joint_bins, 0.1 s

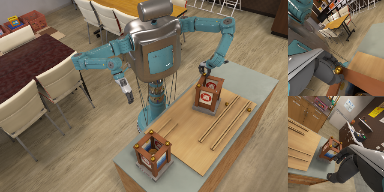R joints 108 89 -89 131 75 -74 44, 401 -361 1156, 0 0 -100, 100 0 0, 46, tips 15 16 124, 21 77 125, 5 77 125. L joints 106 40 -113 99 128 -94 -124, 361 219 1055, 1 1 -100, 100 5 1, 30, tips 16 -25 124, 24 -69 125, 6 -70 125. Torso joints 384. Base. Camera 1279 -565 2101, -65 22 -73, 42 90 -10

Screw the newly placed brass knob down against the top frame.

128 128 128 128 129 128 128 122 128 128 128 128 128 128 128 128 128 132 140 124 134 134 147 156 86 128 128 128 128 128 128 128 128 128 127 128 128 128
